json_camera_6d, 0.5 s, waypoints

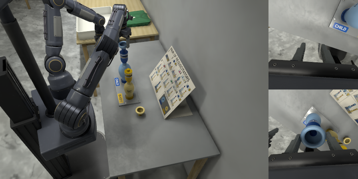R -72 -291 1247, 4 66 75, 83 40 -40, 67. L -227 -293 1411, 2 69 72, 44 64 -63, 42. Base. Camera 1749, -1 -70 -72
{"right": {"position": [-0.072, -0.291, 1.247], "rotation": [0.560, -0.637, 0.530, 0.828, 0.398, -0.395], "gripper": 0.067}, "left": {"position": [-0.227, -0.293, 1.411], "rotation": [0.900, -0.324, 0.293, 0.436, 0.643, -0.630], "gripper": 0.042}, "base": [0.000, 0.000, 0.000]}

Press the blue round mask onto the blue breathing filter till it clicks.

{"right": {"position": [-0.071, -0.291, 1.250], "rotation": [0.561, -0.598, 0.572, 0.828, 0.397, -0.396], "gripper": 0.053}, "left": {"position": [-0.227, -0.293, 1.411], "rotation": [0.900, -0.324, 0.292, 0.436, 0.643, -0.629], "gripper": 0.042}, "base": [0.000, 0.000, 0.000]}
